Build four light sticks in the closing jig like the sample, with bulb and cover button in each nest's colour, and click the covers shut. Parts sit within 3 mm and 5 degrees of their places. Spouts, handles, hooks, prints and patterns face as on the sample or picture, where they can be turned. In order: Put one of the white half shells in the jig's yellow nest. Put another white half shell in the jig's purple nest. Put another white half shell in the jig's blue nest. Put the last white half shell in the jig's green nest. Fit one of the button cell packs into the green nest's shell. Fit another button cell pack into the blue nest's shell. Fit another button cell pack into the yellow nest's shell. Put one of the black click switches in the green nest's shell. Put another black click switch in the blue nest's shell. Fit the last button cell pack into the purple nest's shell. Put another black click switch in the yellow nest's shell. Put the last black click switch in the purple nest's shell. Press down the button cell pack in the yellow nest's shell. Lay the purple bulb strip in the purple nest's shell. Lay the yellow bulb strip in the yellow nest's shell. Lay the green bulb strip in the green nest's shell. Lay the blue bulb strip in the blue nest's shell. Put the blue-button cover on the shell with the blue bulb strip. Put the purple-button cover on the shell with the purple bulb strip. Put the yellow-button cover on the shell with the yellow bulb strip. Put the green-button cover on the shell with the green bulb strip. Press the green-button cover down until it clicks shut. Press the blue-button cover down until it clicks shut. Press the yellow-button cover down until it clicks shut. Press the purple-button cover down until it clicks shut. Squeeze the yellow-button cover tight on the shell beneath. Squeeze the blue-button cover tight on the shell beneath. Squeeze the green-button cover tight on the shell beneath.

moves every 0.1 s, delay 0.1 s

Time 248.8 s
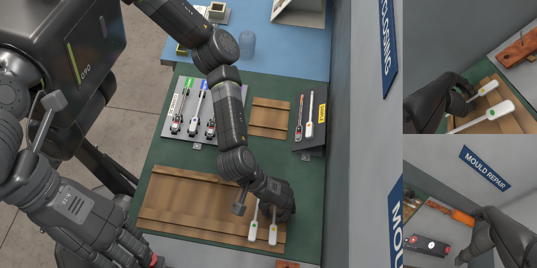C553 R469653320500600500593500464096t515488623i521606624m504606625r487607622l472604602e372627318 L549773390504600499402504517011t514467624i524442625m506441625r490460566l479461560e511708472

Lt501495500i500505500m500504500
Lt501495500m500504500
Lt501499500i499505500m500505500
Lt501496499i499501500m500501500
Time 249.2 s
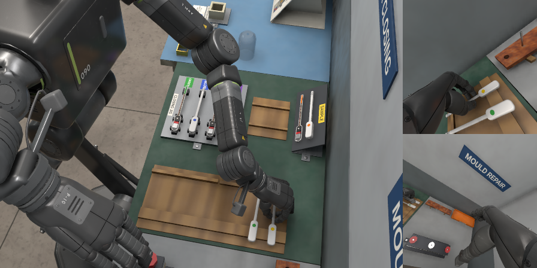C553 R469653320500600500593500464096t515488623i521606624m504606625r487607622l472604602e372627318 L549773390504600499402504517005t514465625i524445626m506445626r490460566l479461560e511708472

Lt501492497i499503498m500502498r500500498l500500498
Lr500500497l501500497
Lt501490498i499504499m500503499
Lt501491498r500500497l501499497
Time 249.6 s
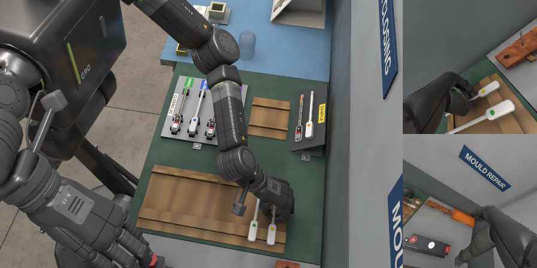C553 R469653320500600500593500464096t515488623i521606624m504606625r487607622l472604602e372627318 L549773390504600499402504517005t514465624i524446625m506445625r490460564l479461558e511708472

Lm500504499r500500497
Ll500500498
Lr500499498l500500498
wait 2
L501500502r499499498l500499499
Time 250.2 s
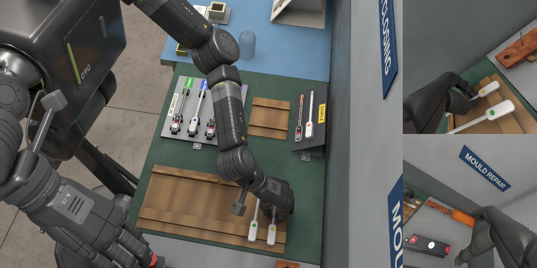C553 R469653320500600500593500464096t515488623i521606624m504606625r487607622l472604602e372627318 L549773390504600499402504517004t514465625i524446626m506445626r491459560l479460554e511708472

L501494503
L500486504
L496478510
L490475522
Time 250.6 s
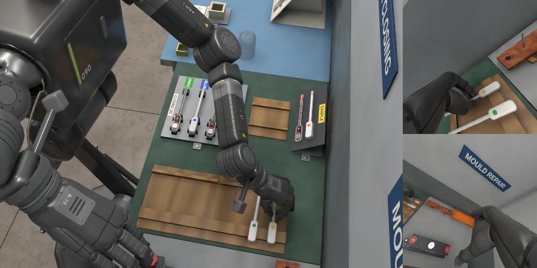C553 R469654320500600500593500464096t515488623i521606624m504606625r487607622l472604602e372627318 L549770391504600499402504517004t515464625i524446626m506445626r490458558l478459553e512708473

L484478536
L480484548e504498549
L477491554499501501500e501498554
L475496557e496497556
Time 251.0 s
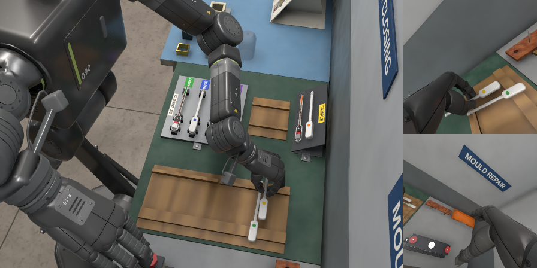C553 R469653320500600500593500464096t515488623i521606624m504606625r487607622l472604602e372627318 L542762406505600499402505517004t515464625i524446626m506445626r490458558l478459553e514707488

L474499557e491497556
L475499557e489494554
L475500557e487491554
L476500556e484488553
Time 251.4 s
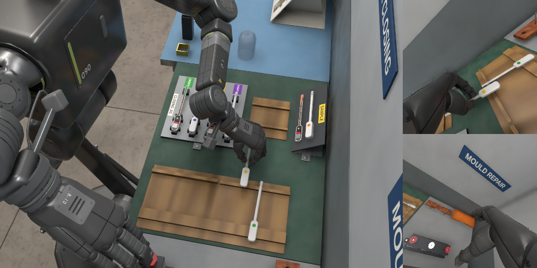C553 R469653320500600500593500464096t515488623i521606624m504606625r487607622l472604602e372627318 L532761428504600498402505518004t515464625i524446626m506445626r490458558l478459553e512706510

L476501557500501500500e482483553
L476502557e480479552
L476504555e479476549
L477505551
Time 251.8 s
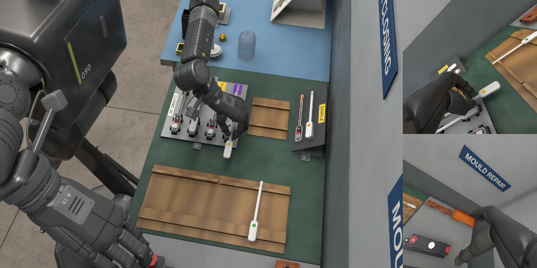C553 R469653320500600500593500464096t515488623i521606624m504606625r487607622l472604602e372628318 L522762451505600498402505519004t515464625i524446626m506445626r490458558l478459553e505699532

L480508547500501501500
L483509539
L487508531
L491506522
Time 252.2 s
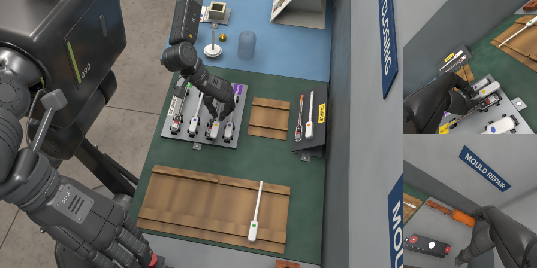C553 R469653320500600500593500464096t515488623i521606624m504606625r487607622l472604602e372627318 L514765468504600498402504520004t515464625i524446626m506445626r490458558l478459553e496689547

L495504514
L498503507
hold
hold
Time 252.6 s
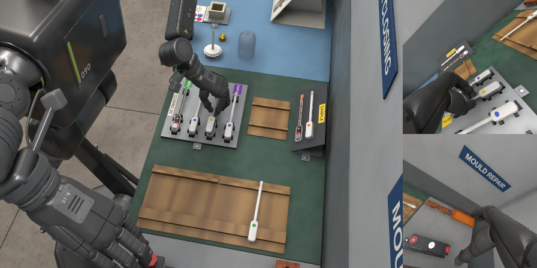C553 R469653320500600500593500464096t515488623i521606624m504606625r487607622l472604602e372627318 L512766474504600498402504520004t515464625i524446626m506445626r490458558l478459553e493686551

hold
L501501500499499499500
L501503500499499498500
L501505500498498498500
L502506499498498498500
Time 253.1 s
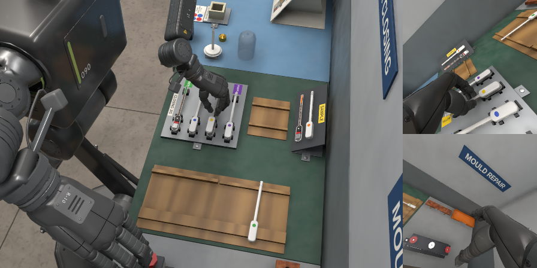C553 R469653320500600500593500464096t515488623i521606624m504606625r487607622l472604602e372627318 L512767474505600497402506519004t515464625i524446626m506445626r490458558l478459553e493686551

L502505500
L501504500t500494499i500503499
L501503500t500498500i500501500m500501500
Lt500501500i500499500m500499500
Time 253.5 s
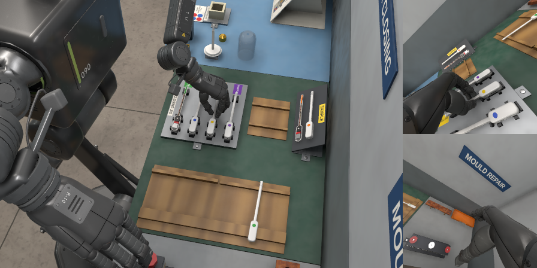C553 R469653320500600500593500464096t515488623i521606624m504606625r487607622l472604602e372627318 L512769473507600495402508517004t514465625i524446626m506445626r490458558l478459553e492688551

Li499498500m500498500
Lt500502500i499498500m500498500
Lt500502500i500497500m500497500
Lt500504500i500494500m500495500r500500501l500500501
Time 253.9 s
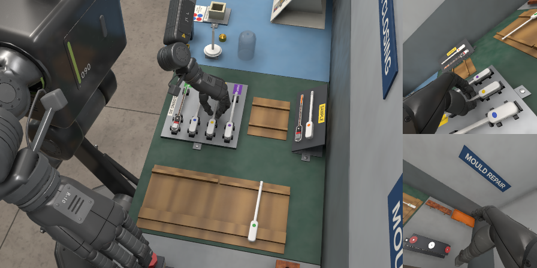C553 R469653320500600500593500464096t515488623i521606624m504606625r487607622l472604602e372627318 L512769473507600495402508517008t514466625i523444626m507443626r490458558l478459553e492688551

Lt501502499i500495499r500500502l500501504
Lt501500499
Li500499500r500500502l500500503
L501499500t500499500m500500499r500500502l500500502
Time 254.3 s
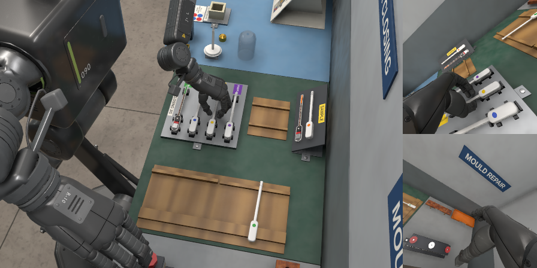C553 R469653320500600500593500464096t515488623i521606624m504606625r487607622l472604602e372627318 L512769473507600495402508517015t515469625i523439626m507439626r490459560l478460555e492688551

L501497500
L501492499r500500502
L502486496r500500502l501500501
L505483486r500500502
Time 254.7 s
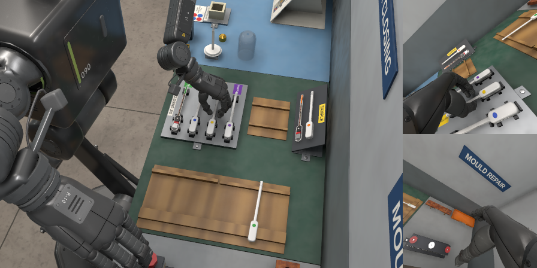C553 R469653320500600500593500464096t515488623i521606624m504606625r487607622l472604602e372627318 L512768473507600495402508517014t515468624i523439626m507439625r490459562l478460558e492688551

L510484473501500500500r500500502e514513483
L514488457l500501501e521524470
L518493447501501501500r500501501
L520496440r500501501
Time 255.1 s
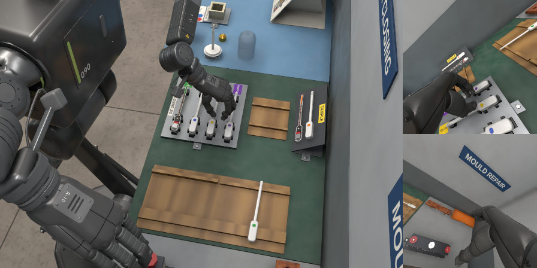C553 R469653320500600500593500464096t515488623i521606624m504606625r487607622l472604602e372627318 L515762464507600496402508517014t515468624i523439626m507439625r490459565l478460559e497692545

L520499439501501501500l501500500
L520499438e521526442
L520499439501501500500r500500501e520519442
L520499439500502500500e517515441
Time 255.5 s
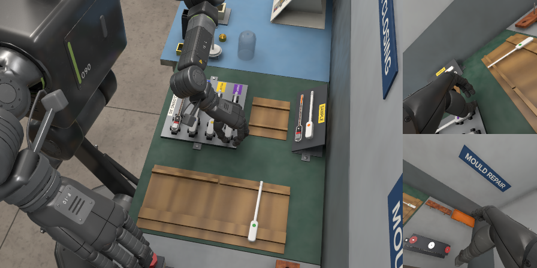C553 R469653320500600500593500464096t515488623i521606624m504606625r487607622l472604602e372627318 L522761442506600497402506518014t515468624i523439626m507439625r490460565l479461559e505704524

L520500439500502501500e513511442
L520502441e509508443
L519505444500501500500e506505444
L516510451501501500500e502503451
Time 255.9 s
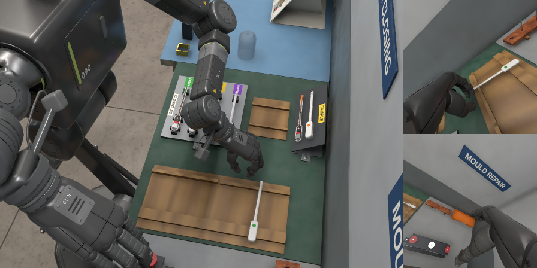C553 R469653320500600500593500464096t515488623i521606624m504606625r487607622l472604602e372627318 L530762414505600498402505520014t515468624i523439626m507439625r490460566l479461559e511709500

L514511458500501500500e500501457
L511511467500501500500
L508510478500501500500
L505507487
